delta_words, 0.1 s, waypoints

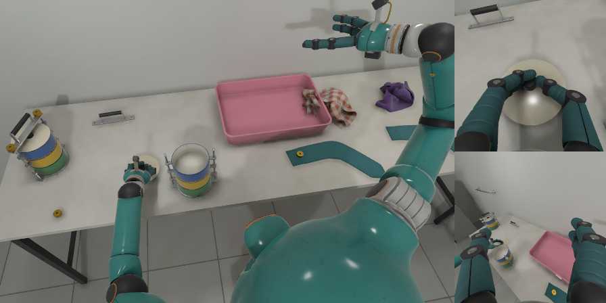R 237 414 659, -75 29 60, 64 9 76, 126, tips 0 -75 146, 12 74 147, -12 74 147. L -319 951 628, -12 57 81, 99 15 4, 9, tips 0 17 144, 12 1 143, -12 -19 146. Base. Camera 987, 0 81 59, 100 0 0

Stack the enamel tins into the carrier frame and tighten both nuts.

R right 0 tipaway 0 L up 1 tipaway 0 close 9t500492497i500501500m500509497 B500499500
